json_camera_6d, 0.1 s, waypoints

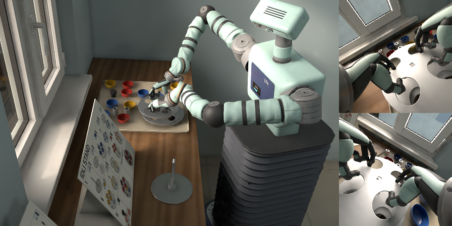R -55 -55 1793, -6 96 26, -100 -5 -5, 17, tips 13 18 91, 14 59 92, 5 37 57. L -53 -4 1723, -7 56 82, 100 4 6, 17, tips 14 -18 91, 14 -58 93, 5 -37 54. Base. Camera 1070, 5 -81 -58
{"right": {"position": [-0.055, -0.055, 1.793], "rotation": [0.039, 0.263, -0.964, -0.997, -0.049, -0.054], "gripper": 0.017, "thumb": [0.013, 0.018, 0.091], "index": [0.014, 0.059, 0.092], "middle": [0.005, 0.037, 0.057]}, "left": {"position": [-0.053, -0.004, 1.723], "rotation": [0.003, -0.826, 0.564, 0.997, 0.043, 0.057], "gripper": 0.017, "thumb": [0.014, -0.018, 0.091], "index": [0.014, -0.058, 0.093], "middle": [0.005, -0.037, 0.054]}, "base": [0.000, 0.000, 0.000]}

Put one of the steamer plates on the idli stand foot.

{"right": {"position": [-0.049, -0.047, 1.747], "rotation": [0.044, 0.273, -0.961, -0.997, -0.045, -0.059], "gripper": 0.002, "thumb": [0.014, 0.019, 0.090], "index": [0.015, 0.054, 0.090], "middle": [0.005, 0.037, 0.056]}, "left": {"position": [-0.045, 0.005, 1.676], "rotation": [0.017, -0.820, 0.572, 0.998, 0.052, 0.045], "gripper": 0.014, "thumb": [0.013, -0.019, 0.090], "index": [0.015, -0.053, 0.091], "middle": [0.005, -0.037, 0.057]}, "base": [0.000, 0.001, 0.001]}
